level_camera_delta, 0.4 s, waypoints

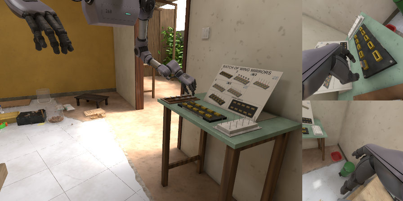R -271 9 506, 7 98 17, 89 1 -46, 96, tips 15 -12 123, 26 105 124, 5 106 125, -16 106 122, -40 102 103. L 274 314 1167, 40 90 16, -56 10 82, 22, tips 14 -21 124, 23 -72 126, 5 -44 74, -11 -40 66, -27 -37 59. Base. Camera 384, 0 30 95, 100 -1 0

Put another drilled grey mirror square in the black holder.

R500500500 L471507546480500548501t500500500i500500500m500500500r500501500l500500500 B500500500
